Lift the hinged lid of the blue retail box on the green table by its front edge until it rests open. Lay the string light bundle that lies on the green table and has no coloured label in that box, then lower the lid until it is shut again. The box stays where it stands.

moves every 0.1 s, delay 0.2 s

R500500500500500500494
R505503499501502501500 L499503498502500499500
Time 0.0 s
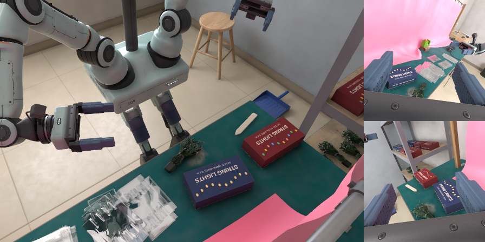C549 R461621357598507516515509402094e406572408 L554598438464507407407483534094e516557522

R514508497503505504489 L497508495506499497493
R526516494505509507500 L495514491511499495500
R537522491508513510489 L494520488516498493496
R543527490509516512500 L492525486519498491500
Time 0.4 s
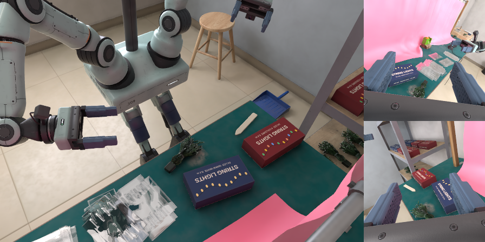C549 R464622357599509513512512401077e406571408 L553599437465511407407484533087e516557522

R546529489510517513489 L492527485520497490495
R547530490510518513500 L492527485520497490500
R547530489510518513489 L492527485521497490495
R547530490510518513500 L493526485521497490500
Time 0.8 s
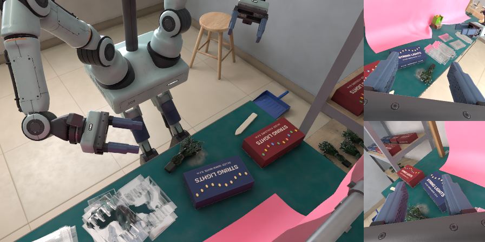C549 R479631353598522497492523403055e409569410 L550608432470535411405487527078e512556523

R546530490510518514489 L493526486521497490493
R545530490510518514500 L492528484520496490500
R545530490510518514488 L490532482520495490490
R545530490510518513500 L487538476517493491500
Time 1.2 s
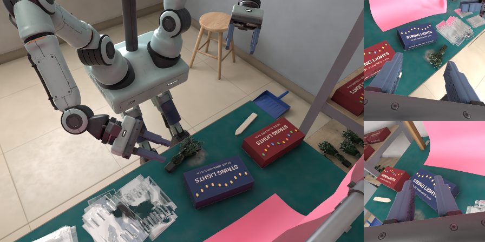C549 R495642349590538480468531411033e413569409 L548617427479559422403493521066e510555522

R545530490510518513489 L485544469512491493489
R542528491509516512500 L484544466505490495500
R538525493509514511500 L484540468499490497500
R533523495508513510490 L485535471496490499490
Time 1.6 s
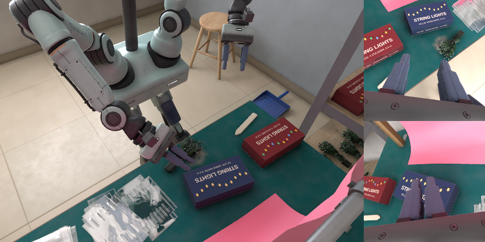C549 R510652345578554468445534424010e419573403 L543631418492574434401500512045e512555516

R527519496506511508500 L488528477495491500500
R520514496504508506500 L491522482496493500500
R514511495502506505500 L493517486497495500500
R511510495502504504500 L493513487497496500500
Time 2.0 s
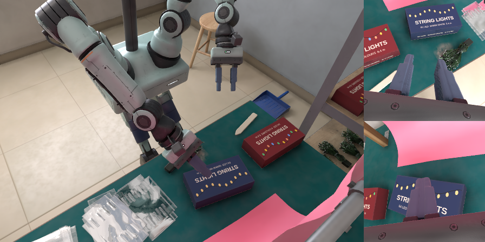C549 R522660343566565463431534436000e433576400 L538643409500572430400502501035e522557510

R511510496502504503500 L494511487497496500500
R511510496502504503500 L495513488498496499500e526512490
R512511496502504503500 L494515488498496499489e530515488
R510514494502504502500 L492524483497493499500e548529479
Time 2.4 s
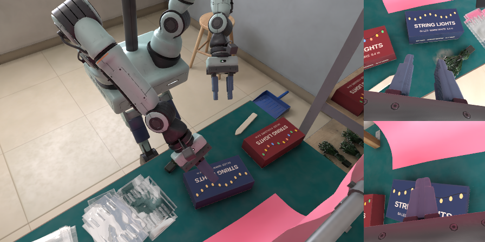C549 R526664342561569461426532441000e442577400 L536647404504569427400501496035e529560505

R509518492 L487533472494491500486
R506516493501501501500 L483542464493488500500
L481546460492487499494
L481546461491486498500
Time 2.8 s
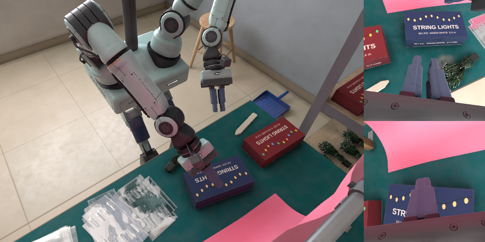C549 R529669340558571461423532445000e448580399 L533656397511565425401502487013e545569498

L480545463491486498495
R500500500 L483539469493488499500
L487530476495491499500
L493518486496495499500
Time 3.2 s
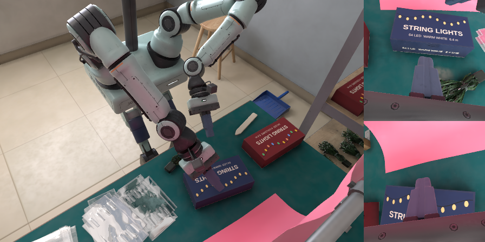C549 R530670339557572461423531445000e449581398 L526672384524558422404501471000e560595473

hold
L500502498499499500500
hold
hold
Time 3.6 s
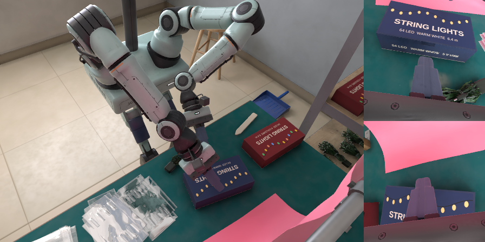C549 R530670339557572461423531445000e449582398 L523678379529554421406500466000e559607461

R503508497 L501505495
R505517494500501500500 L502510490
R508525492 L503515484
R508526491 L504517480
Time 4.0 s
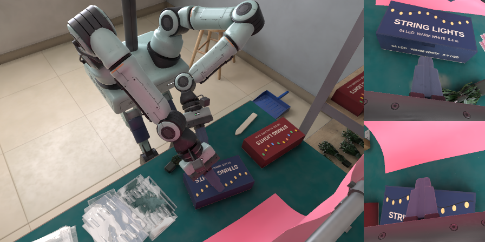C549 R530672339557572461423531445000e450582397 L523679378529554421406500465000e559608461

R506519494 L505514480
R503510497 L505510481
R500507500 L505505485500501500500
R497509501 L504502489
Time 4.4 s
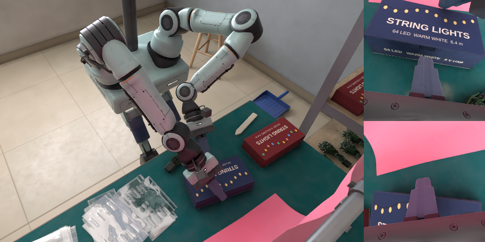C549 R532680336557572460422531445000e455587395 L525684371529555421406500465000e558613457

R496511503 L503500492
R494513504 L502499494
L501497496
L501494498
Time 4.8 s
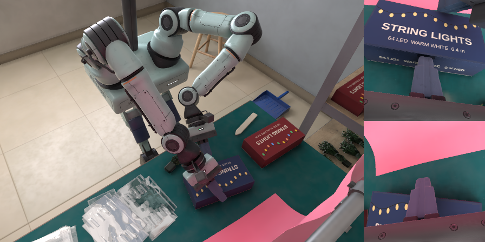C549 R532681336558571460423532445000e457588396 L526685367529554421406500466000e558614456

L501491498
L501489497
L501488497
L501487496
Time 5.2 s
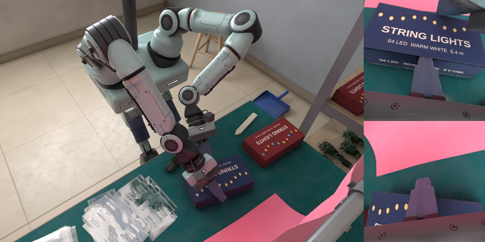C549 R532681336559570459423532445000e458588396 L526683367528555421406500466000e558613456

R495512503 L502487496
R496510502 L502487495
R497509502 L502487495
R498505501 L502488496
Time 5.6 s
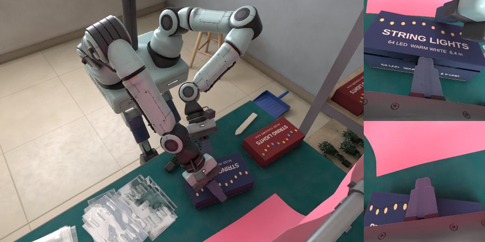C549 R532681336559570459423532445000e458588396 L526679367529555421406500466000e557610457

R497494498501499503500 L500495500
R493484495499497502500 L498501505
R480479494495492501500 L497509507
R467483496492487501500 L497513506
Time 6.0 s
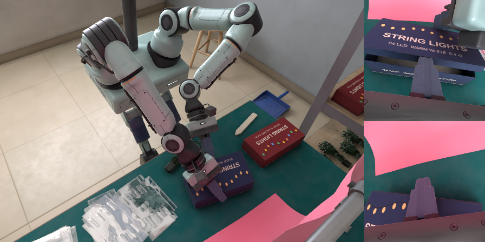C549 R532680336557572460423531445000e457588395 L527676366529555421406500466000e557608458

R457490498490483501500 L500514500
R455494499489482501500 L502510495
R459495501489483501500e433510484 L503502491
R464497503490484501500e431521484 L504495490
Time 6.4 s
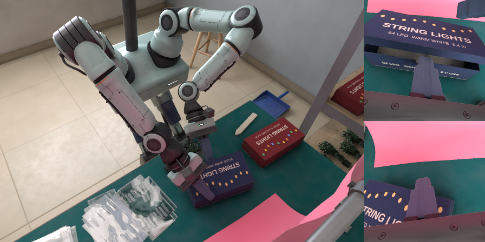C549 R521675334562569463432525431000e442586392 L526680368529555421406500466000e557610457

R470498507491484500500 L503490491
R476500512490483500500 L503485491
R483501519489482500500e460516498 L503482492
R490505526488482500500e478505502 L504480492499500500500
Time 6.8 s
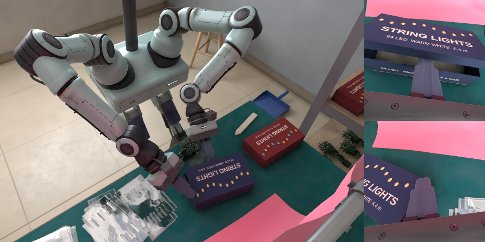C549 R509674336568566468447514417000e419591387 L527679364529555421406500466000e557610457

R501509529490484500500e502492504 L504482491498500500500
R511512525493488500500e525485504 L504484491497500499500
R517512519496492500500e536484502 L503486490497500499500
R515513512e532490501 L504488490497500499500
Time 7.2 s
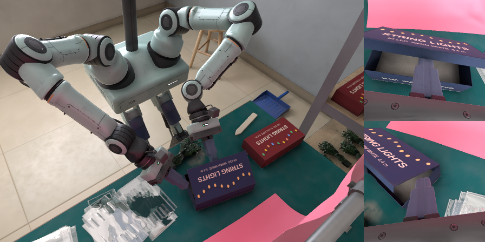C549 R506676344574562474465503406000e409594387 L528672361529553421406500466000e556606458

R509512507e521497499 L506486486496501499500
R503508503e511499499 L508482478495503498500
Re505501499 L512480468493506497500
L516483460491509497500
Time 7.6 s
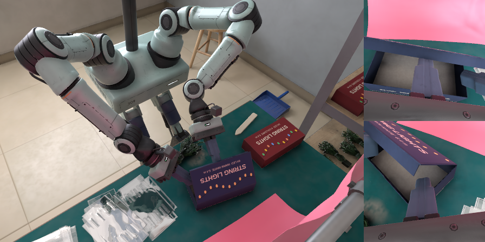C549 R511679348576561476469500405000e419590388 L530667357529550418406500467000e555605458

R500506501501500501500 L517490457490512497500
L518499457490514498500
L516508462491514498500
L513514469492512499500
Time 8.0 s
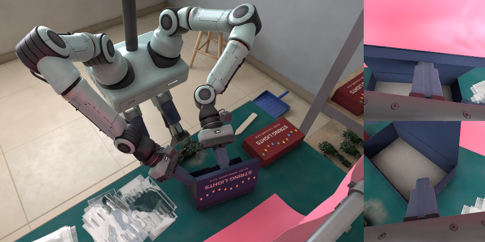C549 R511679348576561475469499405000e421590388 L535662344521540411403500477000e556608457

L509513479494509499500
L505509489
hold
hold
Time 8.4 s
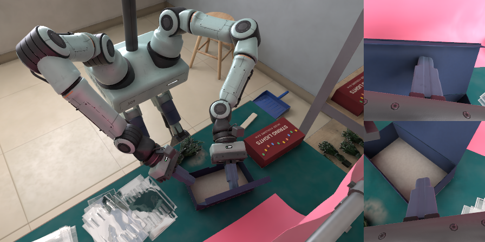C549 R511679348576561475469499405000e421590388 L539666333509532406400500490000e558620455

hold
R503496502501499501500e491504498 L500498510
R505488504501497502500 L499496521
R505485506500494502500 L500494527
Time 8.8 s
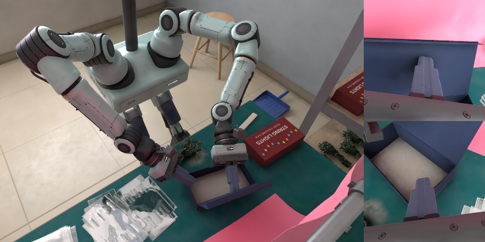C549 R511679348576561475469499405000e421590388 L539666333508531405400500491000e558622454

R499483506499493502500e453535490 L500494527501501500500
R494484505499493502500e452540491 L501495525
R493484506499492501500e460535495 L501495524502501500500
R494485508499491501510e470530497 L502495526502501500514
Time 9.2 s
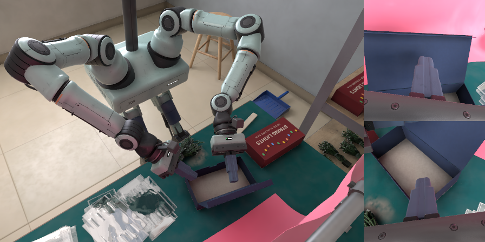C549 R512675351575563480476499403000e411596386 L539664342508532406400500492000e562619460

R495490512498487502500 L508492535504502500500
R495495516498483503519 L514491547506503500519
R494500519498479504500 L518489556508504500500
R494501520498478504509 L520489560509505501514
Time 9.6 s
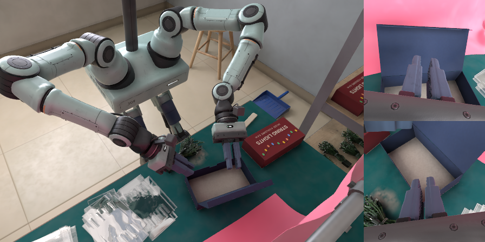C549 R509670354576564489488496401019e399607384 L541662352507535406400500493027e565613468

R494502521497477504500 L522489561510505501500
R494502521497477504510 L522489561510505501514
R494503520497477504500 L522489560510505500500
R493503520498477504509 L522489560510505500514
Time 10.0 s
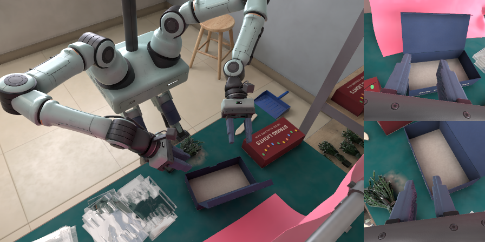C549 R507671361573568506514494401038e395619383 L548658373502545410400500498055e567598486

R493503520497478504500 L521489559510505500500
R493504520497478505510 L520490557510504500500
R493503519497478505500 L516492546508504500500
R493503519498478505509 L512494534506503500500
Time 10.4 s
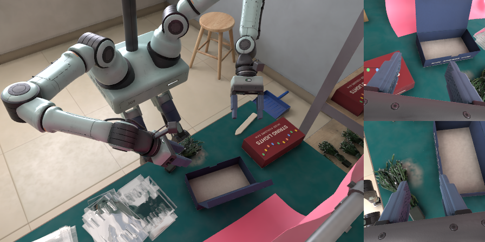C549 R505672368566572523541492409057e396625381 L556654394497555416400500504070e562584505

R492503518498478504500 L507497519
R492503517498479504500
R493503514498483504500
R495502510498488503500 L501499500
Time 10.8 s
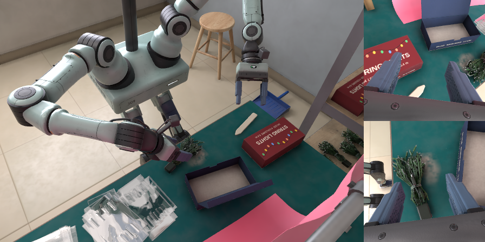C549 R502673374554576537564492423066e400627379 L560652405494560420400500507070e555578515

R498501506499493502500
R499500503
L500500500
hold
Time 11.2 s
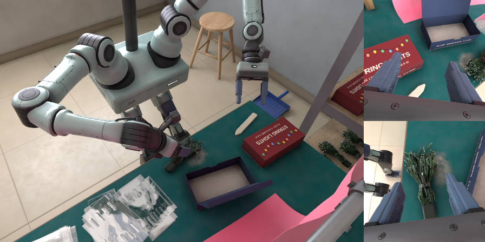C549 R501673378545579542574493433066e404627378 L560652405494560420400500507070e555578515

hold
R499511499500499500494
R498522498500499500490
R498535498500499500500
R499539498500499500500
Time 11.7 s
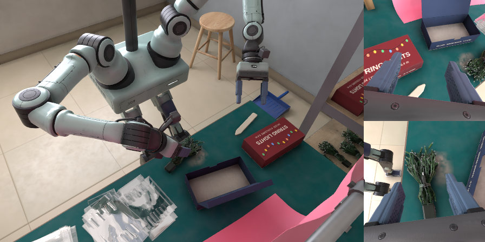C549 R501675378545579542575493434066e404627378 L560652405494560420400500507070e555578515

R501536498
R501528499
R501516499
R500508500
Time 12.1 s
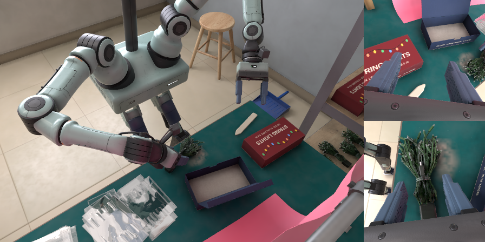C549 R501687377544578543575493435056e404634378 L560652405494560420400500507070e555578515

R500502500
R500501500500500500460
R500500500500500500460
R500500500500500500490
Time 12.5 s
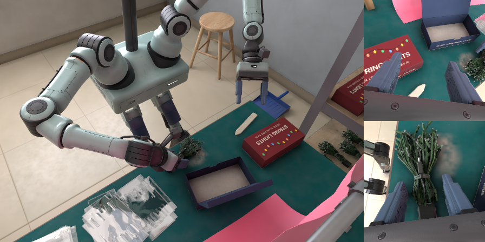C549 R501690377544579543575493435042e405637377 L560652405494560420400500507070e555578515

R500501500499500500490
R500499500500500500490
R500489500500501500500
R501476499500502500500
R503459498499505499500
R506449494499507499500
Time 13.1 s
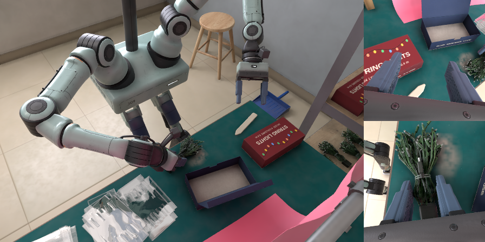C549 R501689377544579543575493434037e405636377 L560652405494560420400500507070e555578515

R518456483499513499500
R532470471500518499500
R543487462500521499500
R546496458499522499500
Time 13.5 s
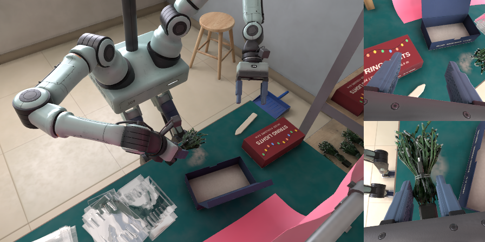C549 R503675375548579538570492429037e404627378 L560652405494560420400500507070e555578515

R546500458498522499500
R543501459498521499500
R535501467499517499500
R525501476499513499500
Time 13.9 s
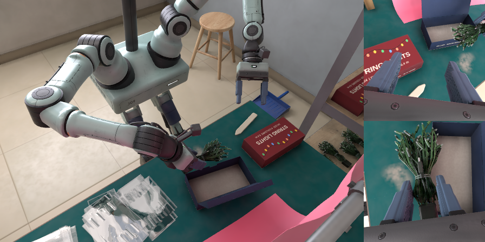C549 R518671361557579524549491413037e415624376 L560652405494560420400500507070e555578515

R514501486
hold
R502500498
hold
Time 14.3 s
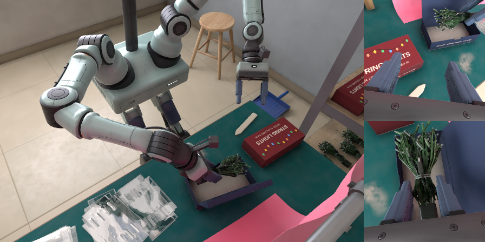C549 R528672351561579513534490406037e424624375 L560652405494560420400500507070e555578515

hold
R501512502500501500500
R503524503
R503537503
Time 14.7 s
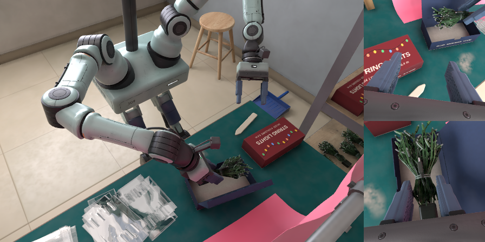C549 R528672351561578513533489406037e425624375 L560652405494560420400500507070e555578515

R502540502
R501537501
R500529500
R500517500
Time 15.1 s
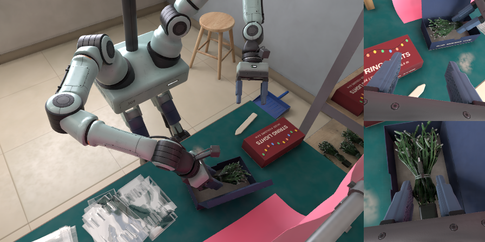C549 R529684352561579512532489406037e425629374 L560652405494560420400500507070e555578515

R499508500500500500510
R500501500500500500508
hold
R500500500
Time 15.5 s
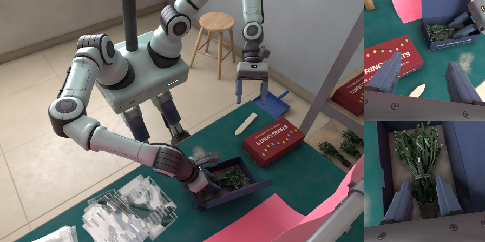C549 R529690352561578512532489406047e425633374 L560652405494560420400500507070e555578515

R500498500
R499490501
R499478502
R499465503
R499458504
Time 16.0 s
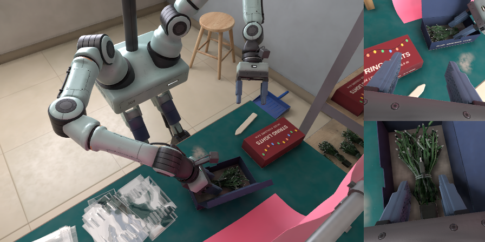C549 R529689352561578512532489406045e425633374 L560652405494560420400500507070e555578515

R499461504
R499470504
R499483502
hold
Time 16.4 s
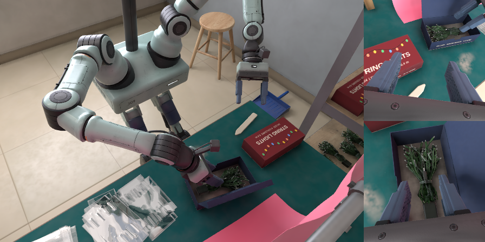C549 R529676353561578512532489406045e424625375 L560652405494560420400500507070e555578515

hold
hold
R502492497497500498512
R505484493493500497536
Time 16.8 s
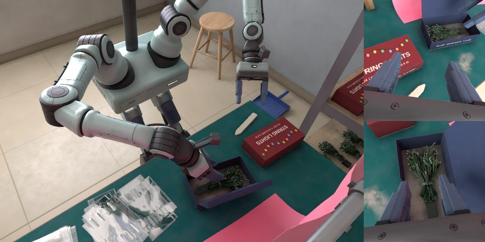C549 R528672353561578512532489406045e424623375 L560652405494560420400500507070e555578515

R509472488488500495500
R513464483485499495516
R516463474486499495500
R518470466488499496500
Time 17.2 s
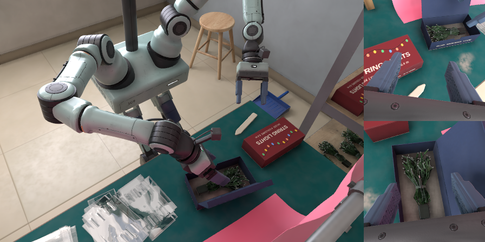C549 R530666351564577505532480407093e423620376 L560652405494560420400500507070e555578515

R516488463493500497500
R514506466
R509524475
R506532485
